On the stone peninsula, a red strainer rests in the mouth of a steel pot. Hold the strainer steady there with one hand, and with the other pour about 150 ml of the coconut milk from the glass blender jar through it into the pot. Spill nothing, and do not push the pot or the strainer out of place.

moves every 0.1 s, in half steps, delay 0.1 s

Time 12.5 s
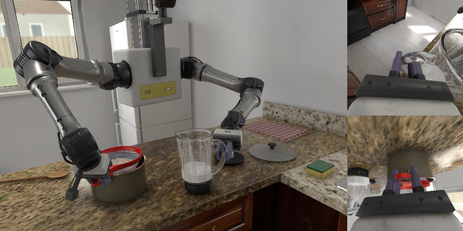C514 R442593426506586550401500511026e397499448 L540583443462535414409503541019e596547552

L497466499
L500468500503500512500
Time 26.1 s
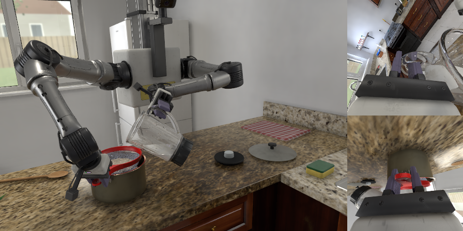C514 R442593426506587550401500511026e398499448 L493547455515518403448585508019e563525520

L511500498502500506500e510504505
L504496500e507500503
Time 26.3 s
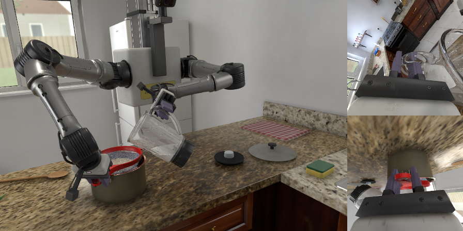C514 R442593426506586550401500511026e398499448 L495548455515519403445583508019e565526521

L502492499498500501500e500496500
Le503496501
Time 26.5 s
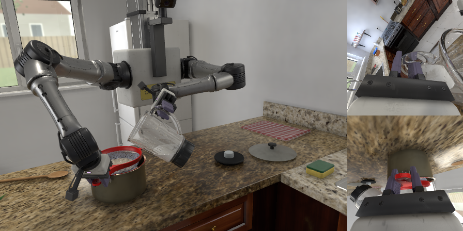C514 R442593426506587550401500511026e398499448 L495547455514519403444582508019e566526521

hold
hold
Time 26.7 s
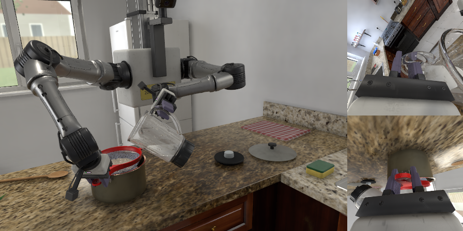C514 R442593426506587550401500511026e398499448 L495547455514519403444582508019e566526521

hold
hold
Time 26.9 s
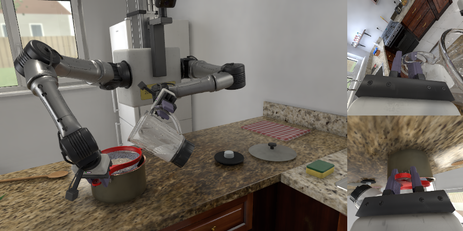C514 R442593426506587550401500511026e398499448 L495547455515519403444582508019e566526521

hold
hold
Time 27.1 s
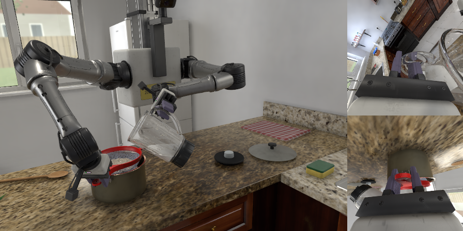C514 R442593426506587550401500511026e398499448 L495547455515519403444582508019e566526521

hold
L506496498501500502500
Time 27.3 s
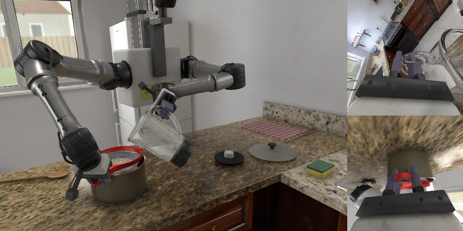C514 R442593426506587550401500511026e398499448 L495547455515519403444582508019e566526521

L511498498502500506500e514502507
L521502496500500512500e519510511
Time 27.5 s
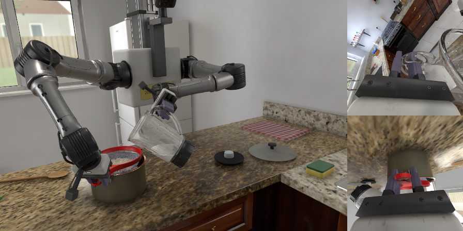C514 R442593426506587550401500511026e398499448 L496547455514520403442581509019e566526521

L530506495501500516500e531514518
L543512494504500521500e541520526
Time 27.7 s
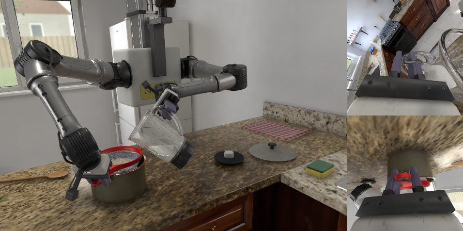C514 R442593426506586550401500511026e398499448 L498548454513521403438578509019e568527523

L552512493504500528500e549528535
L558518491504498533500e552532540
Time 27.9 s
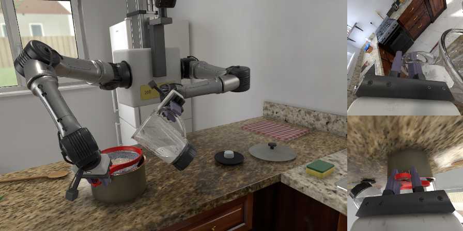C514 R442593426506586550401500511026e398499448 L503550454511524403431572510019e573530525

L560522490504500533500e552534545
L562526489506500532500e549534547
